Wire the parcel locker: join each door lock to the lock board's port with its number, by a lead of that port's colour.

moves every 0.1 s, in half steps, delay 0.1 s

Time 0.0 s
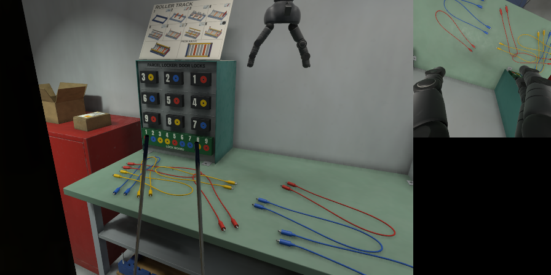C518 R559499460500600500401500515152t500408677i515590678m485590678e618381374

R496496497
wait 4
R497498499
hold
hold
hold
Rt500501500i500499500m500499500
Rt500509500i500491500m500491500
Rt500512500i500488500m500488500
R496496497t500511499i500489499m500489499
Rt500508499i500490499m500490499
Rt500507500i500489500m500489500
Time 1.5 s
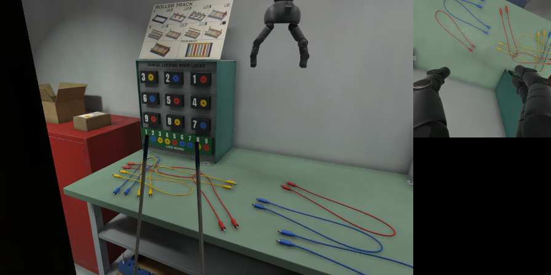C518 R559499460500600500401500515134t500421677i515577678m485577678e618381374

Rt500506500i500488500m500488500
Rt500506500i500488500m500488500
Rt500507500i500488500m500488500
Rt500508500i500488500m500488500
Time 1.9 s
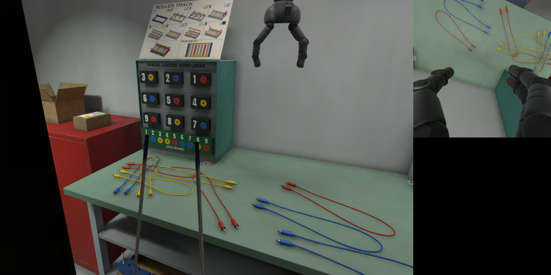C518 R559499460500600500401500515112t500429677i515563678m485563678e618381374

Rt500508500i500488500m500488500
Rt500509500i500488499m500488499
Rt500509500i500488493m500488493
Rt500510500i500488488m500488488
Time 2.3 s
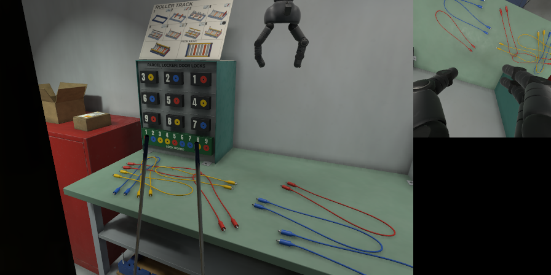C518 R559499460500600500401500515087t500439677i515548677m485548677e618381374

Rt500510500i500487484m500487484
Rt500510498i500489488m500489488
Rt500511491i500490494m500490494
Rt500512486i500491498m500491498
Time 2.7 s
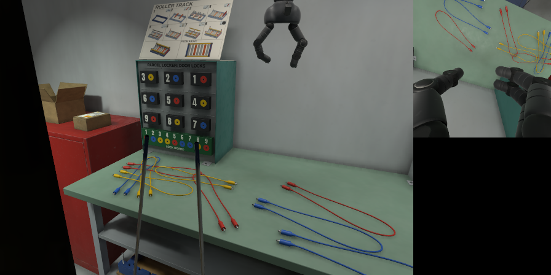C518 R559499460500600500401500515058t500451676i515532661m485532661e618381374

Rt500512485i500495500m500495500
Rt500511490i500495500m500495500
Rt500509495i500495500m500495500
Rt500507499
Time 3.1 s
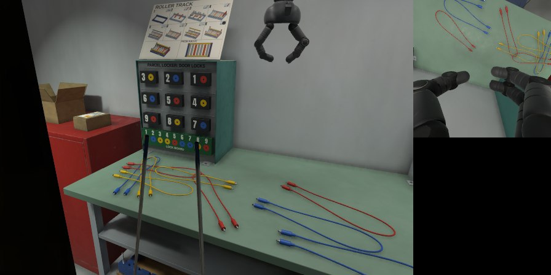C518 R559499460500600500401500515036t500467659i515525660m485525660e618381374

Rt500505500
Rt500506500
Rt500504499i500499499m500499499
Rt500508496i500494497m500494497
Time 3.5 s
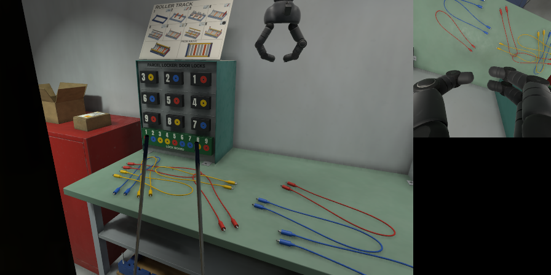C518 R559499460500600500401500515025t500474659i515521660m485521660e618381374

Rt500502499i500498499m500498499
Rt500506497i500495498m500495498
Rt500499502i500503502m500503502
hold
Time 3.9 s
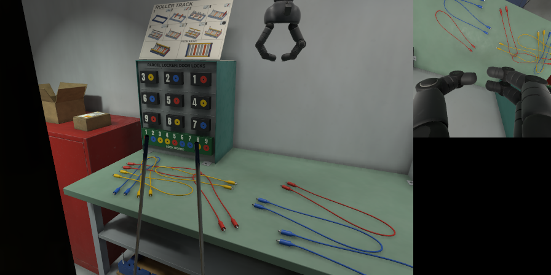C518 R559499460500600500401500515015t500480656i515517658m485517658e618381374

Ri500504502m500504502
hold
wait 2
R494494496
hold
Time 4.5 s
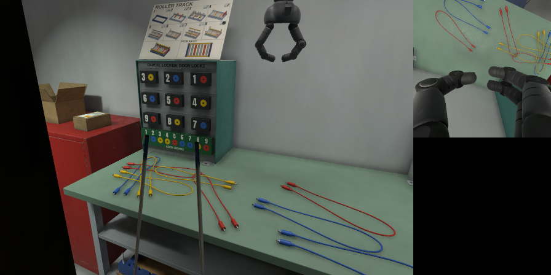C518 R558499460500600500401500515021t500478658i515521660m485521660e618381374

hold
hold
B500502499
B500509496
B499519491
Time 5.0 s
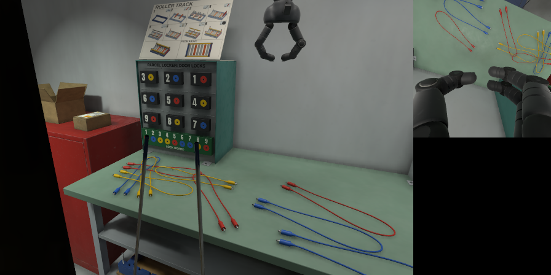C518 R558499460500600500401500515021t500478658i515521660m485521660e617381373

B498530486
B498540482
B498550478
B498557475
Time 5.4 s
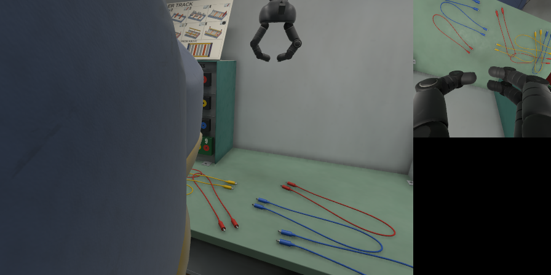C518 R551499457500600500402500519021t500478658i515521660m485521660e604381367

B498562472
B498566470
B498570468
B498569469
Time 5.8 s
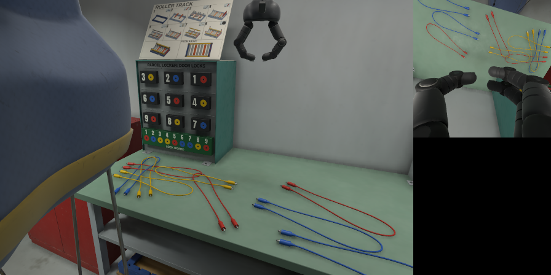C518 R537499451500600500404500528021t500478658i515521660m485521660e582381357

B498568470
B498565471
R499498498 B498560473
B498553476
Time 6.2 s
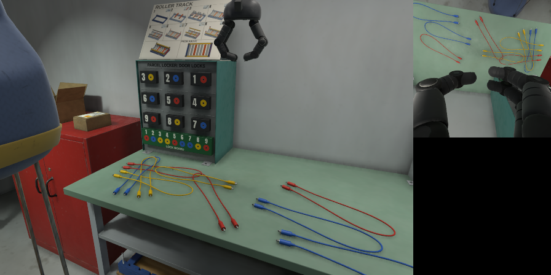C518 R522499447500600500407500536021t500478658i515521660m485521660e560381349

B499545480
B499535484
B499524489
B499514494
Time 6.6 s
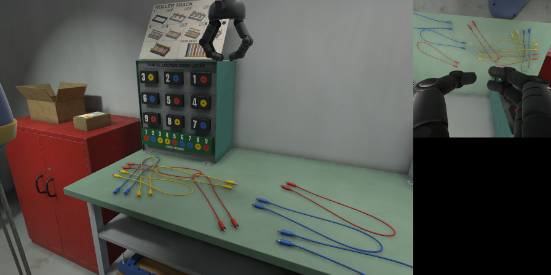C518 R512499446500600500409500541021t500478658i515521660m485521660e547382345

hold
hold
hold
hold
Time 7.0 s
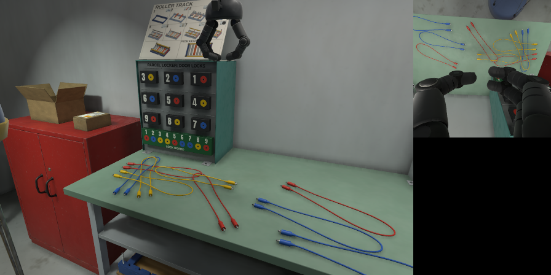C518 R512499445500600500409500542021t500478658i515521660m485521660e545381345

hold
hold
hold
hold
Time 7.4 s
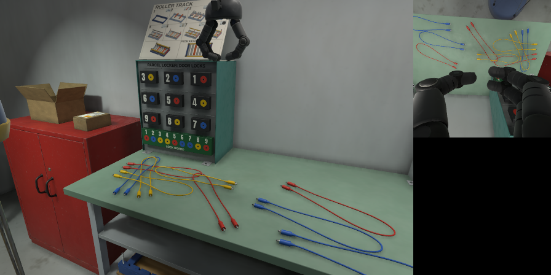C518 R511499445500600500409500542021t500478658i515521660m485521660e545381346

hold
hold
hold
R496496497
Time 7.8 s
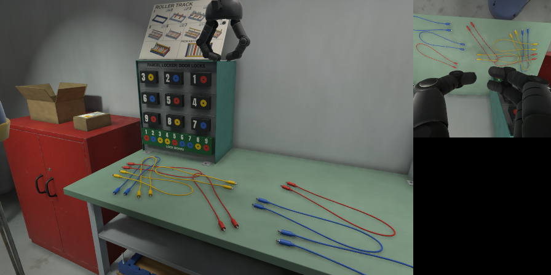C518 R512499445500600500409500542021t500478658i515521660m485521660e545381346

R500496496
R503494492
R505494491503500501500
R506494490
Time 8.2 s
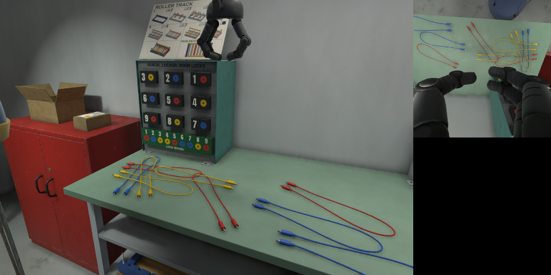C518 R513498444500600501409500542021t500478658i515521660m485521660e546381343

R507496488501502502500e505502482
R509494487501502502500e504500480
R511494486503502501500e506502475
R513494485e510506471
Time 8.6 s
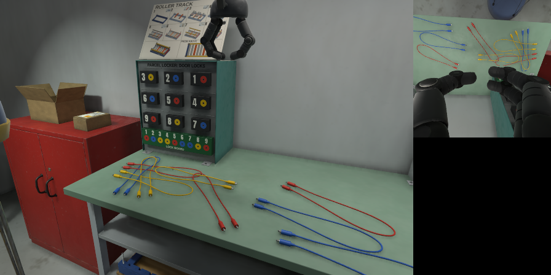C518 R515498442499600502410498543021t500478658i515521660m485521660e547381339

R514494482503500501500e509506472
R515494480504502503500e509506467
R514492478504502503500e509508463
R514494478504502503500e509510463
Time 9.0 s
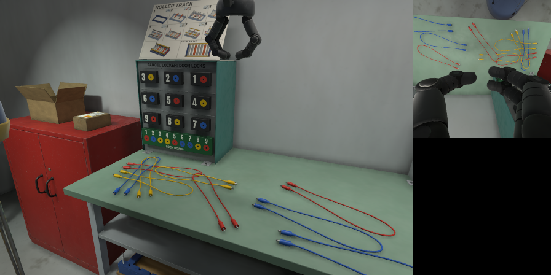C518 R519497438497600504410495543021t500478658i515521660m485521660e548382332

R516494477504502503500e510510460
R516494477504500503500e512512459
R517496474504500505500e512514455
R516498473504502505500e511514453
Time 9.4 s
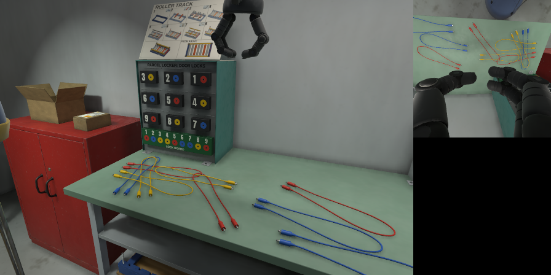C518 R523497433494600507411492544021t500478658i515521660m485521660e550383323

R513498472504502505500e510516451
R513498472506502504500e509520449
R513500472507500506500e510522447
R510500471507500506500e510524447
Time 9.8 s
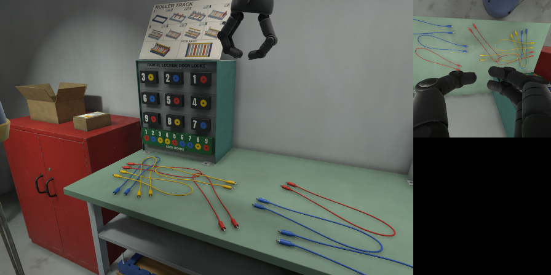C518 R527497428490599511411486544021t500478658i515521660m485521660e552386312

R510502469505500506500e510526447
R508504470506500508500e509530445
R505504473508500507500e509532445
R502506472508500507500e509536445
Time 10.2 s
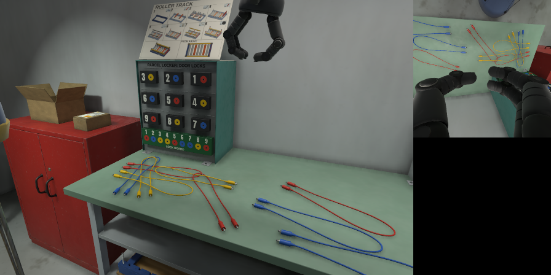C518 R529498422485597516412479543021t500478658i515521660m485521660e554391300

R501508473508500507500e510540442
R497508475509500509500e508544443
R494510474510498511500e507546441
R492512477511498510500e506550444
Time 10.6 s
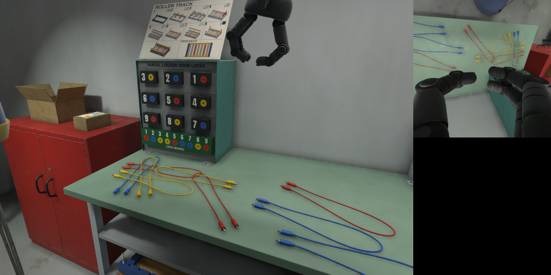C518 R529500416478595523414471541021t500478658i515521660m485521660e555399289

R489514481511498510500e507554446
R487516482511496510500e506558448
R485516483511496510500e505562451
R484516485511498510500e504564454
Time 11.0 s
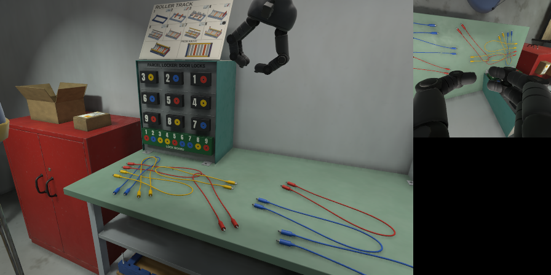C518 R527504413471591530416461537021t500478658i515521660m485521660e556410278

R483520488511498510500e504568458
R482522491511498510500e503572461
R484526494511498510500e502574468
R485528496511498508500e502576472
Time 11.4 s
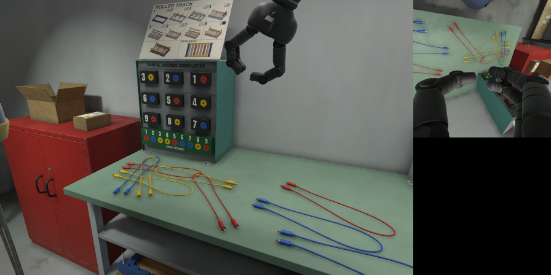C518 R524509411464586537419452532021t500478658i515521660m485521660e557423270

R486532498508498507500e505574473
R487534500508500507500e502576477
R487538502508500507500e501580479
R487540506508498507500
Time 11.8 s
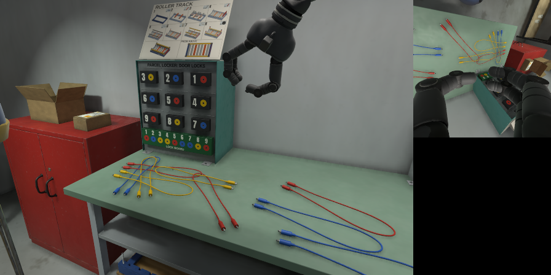C518 R522517411459581541421445528021t500478658i515521660m485521660e558438265

R485544510508498507500e501584493
R482546513505500506500e504586498
R477546517507498506500e503586505
R474546519505496506500e500566509
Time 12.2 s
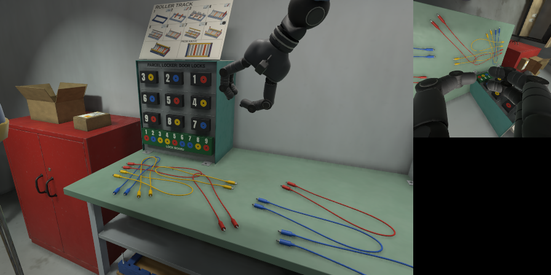C518 R519527413454577545424440524021t500478658i515521660m485521660e558455265

R467548520505496506500e500564513
R464542526506496504500e501562520
R457546527504494505500e500562524
R455542530506494504500e501558530
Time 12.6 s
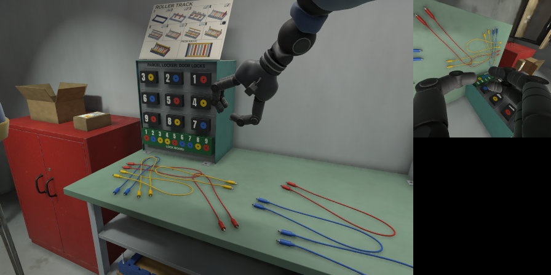C518 R512537418449573546426436519021t500478658i515521660m485521660e558471270

R449540533506492504500e500556533
R444540536506492504500e500556538
R440538537506490504500e499558545
R437536539506488504500e499554549
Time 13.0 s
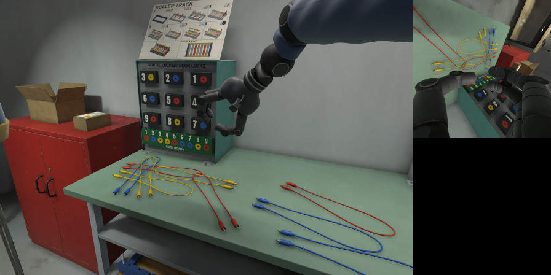C518 R501546426443569545427433512021t500478658i515521660m485521660e558484279

R433534541506488504500e498550552
R429530541505488502500e498548556
R426526540504486500500e499544563
R424526541504486500500e499540563
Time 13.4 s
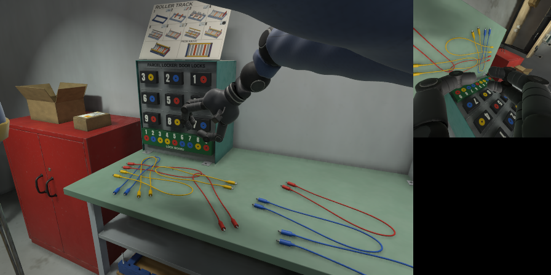C518 R486553435438566542428431502021t500478658i515521660m485521660e557495292

R424524541506486499500e497536563
R421520540506484499500e495534569
R419518539505482497500e496528575
R418518537505482497500e496524575
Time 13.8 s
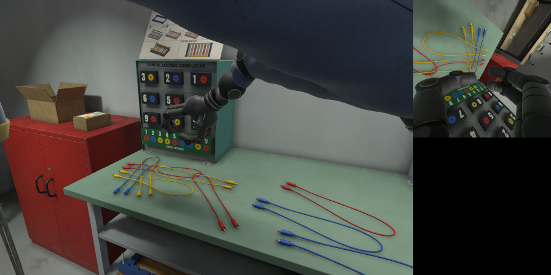C518 R470559443433565537428431491021t500478658i515521660m485521660e556502307

R417516535505482497500e494520576
R418514532506482495500e492516577
R419512530506482493500e493510579
R422512526506480493500e492506581
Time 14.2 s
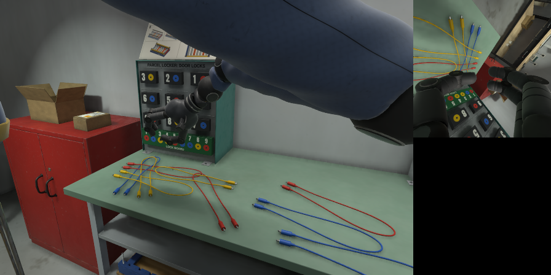C518 R453563450431566530428434478021t500478658i515521660m485521660e555506325

R425510524506480493500e491500579
R424510523506480493500e489496580
R425510520505480491500e489492583
R430510516506480490500e487490579
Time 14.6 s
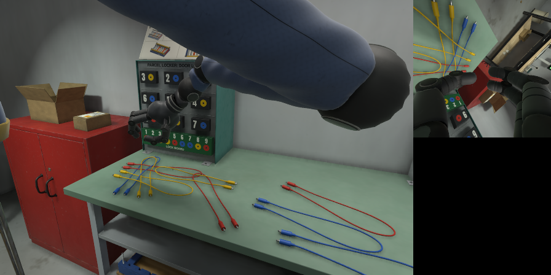C518 R437566455430568522429439465021t500478658i515521660m485521660e552506343

R434510514506480488500e486488578
R437510512506482488500e486480578
R439510511506482488500e486476578
R444512509506480488500e484474574
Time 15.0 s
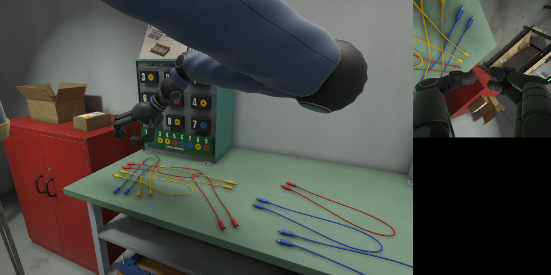C518 R424568457433573516430446452021t500478658i515521660m485521660e549502360

R450512506505480487500e483472572
R456512505505482487500e483468570
R460512504505482487500e480468569
R461512503505482487500e479464568
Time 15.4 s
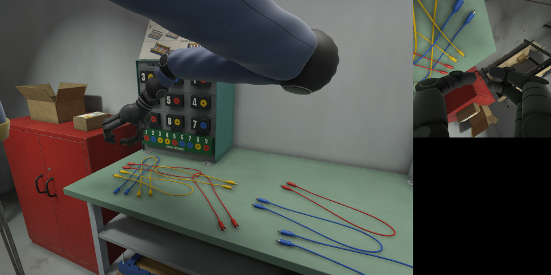C518 R415572459438578510433454441021t500478658i515521660m485521660e544496375

R466512503506482484500e480462565
R472514502506482484500e478462561
R477512502504482485500e477462559
R479512503504484485500e478458557
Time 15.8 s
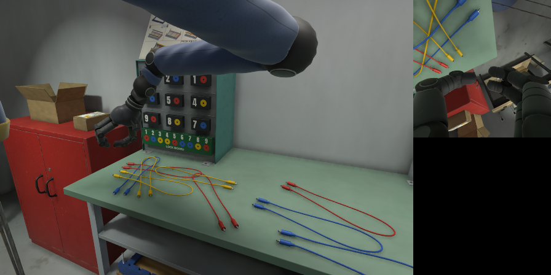C518 R410575459445584505438463431021t500478658i515521660m485521660e539488389

R485514501506484484500e478458552
R487512502506484484500e480458547
R492512502504486485500e478460546
R495512503504486485500e479460543
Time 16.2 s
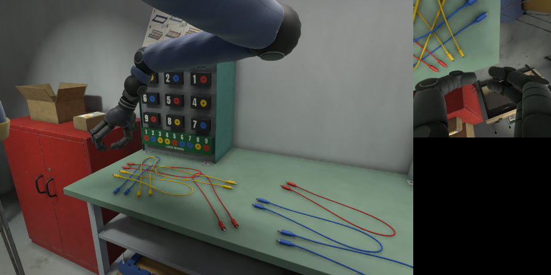C518 R408579460454589503442473423021t500478658i515521660m485521660e534480399

R498510501504486485500e478458542
R501510502504486485500e477458540
R502508504504486485500e478458537
R505508502505488487500e478462533
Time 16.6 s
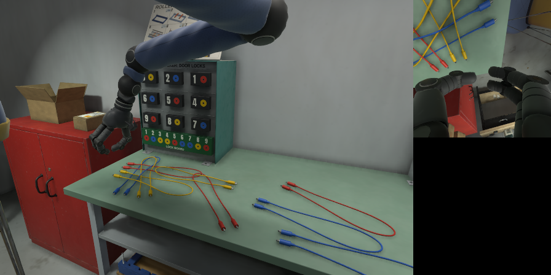C518 R408581460463593501448481417021t500478658i515521660m485521660e529471408

R506506504505490487500e481462529
R511508504504490485500e477464531
R511506504502490486500e478466528
R512504506503490488500e479466526
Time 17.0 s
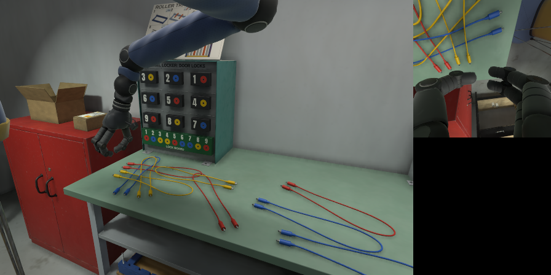C518 R411583461472596501453488412021t500478658i515521660m485521660e524463414

R511504504504492489500e480468523
R511502504504492489500e483470519
R511502504502492490500e485476516
R512502506502492490500e484476517
